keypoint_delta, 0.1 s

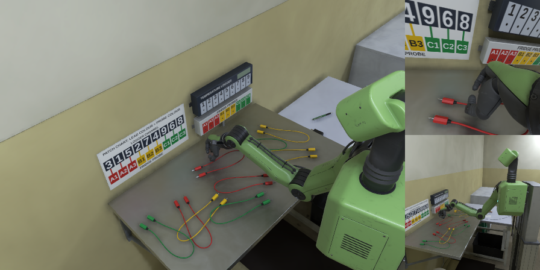R -57 983 1020, -38 92 -6, -27 -4 96, 5, tips 18 32 105, 18 61 107, 6 43 74, -10 40 65. Base. Camera 1030, -5 65 76, 100 8 0

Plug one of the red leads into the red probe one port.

R495509483499498492495498500t500497501i500503501m500500501r500501500 B500500500
